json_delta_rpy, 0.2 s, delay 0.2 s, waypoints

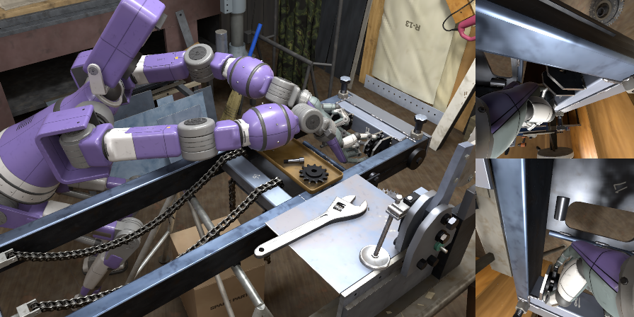R 923 -166 778, 99 15 -4, -3 -3 -100, 34, tips 15 15 124, 16 83 126, 7 45 63, -10 43 56. L 894 -69 843, 96 -7 29, -23 45 86, 0, tips 31 -83 85, 26 -140 102, 5 -40 64, -10 -38 58. Base. Camera 515 -1202 1555, 3 79 -61, 100 -5 -1

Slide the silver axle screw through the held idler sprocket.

{"right": {"position": {"x": 0.9, "y": 0.5, "z": -5.9}, "rotation": {"roll": -0.1, "pitch": 0.3, "yaw": -0.9}, "grip": 0.20, "thumb": {"thumb_x": 3.0, "thumb_y": 20.0, "thumb_z": -4.0}, "index": {"index_x": 1.2, "index_y": -21.7, "index_z": -2.8}, "middle": {"middle_x": 0.0, "middle_y": 0.0, "middle_z": 0.8}, "ring": {"ring_x": 0.0, "ring_y": 0.0, "ring_z": -0.1}}, "left": {"position": {"x": -0.2, "y": 0.0, "z": 0.5}, "rotation": {"roll": -0.4, "pitch": 0.0, "yaw": 0.4}, "thumb": {"thumb_x": -0.1, "thumb_y": 0.1, "thumb_z": 0.3}, "index": {"index_x": -0.3, "index_y": -1.4, "index_z": -2.4}, "middle": {"middle_x": 0.0, "middle_y": -0.5, "middle_z": 0.3}, "ring": {"ring_x": 0.0, "ring_y": 0.0, "ring_z": -0.1}}, "base": {"forward": -0.1, "left": 0.0, "turn_left": 0.0}}
